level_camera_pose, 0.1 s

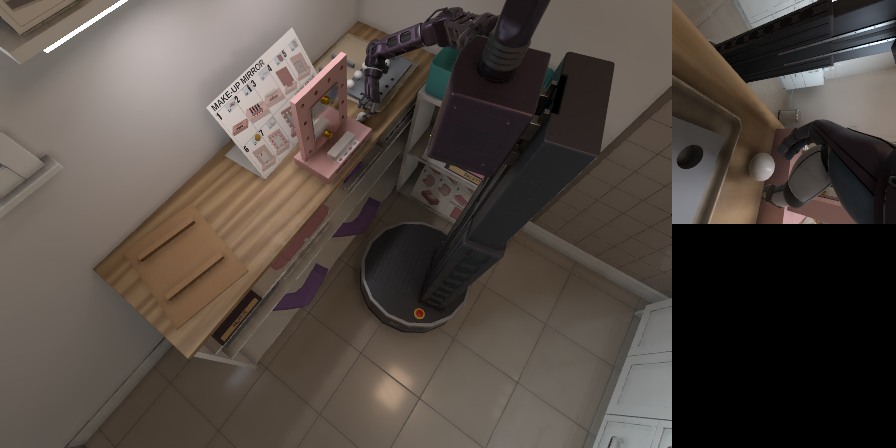R 65 971 927, -54 81 -22, 38 0 -93, 41, tips 13 12 105, 20 66 105, 5 66 105, -8 34 56, -18 33 50. Base. Camera 1817, -3 90 43, 100 4 0
R516743482446581478538500407041t500500500i500500500m500500500r500500500l500500500 B500500500

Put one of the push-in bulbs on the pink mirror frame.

R516744482446581478538500407041
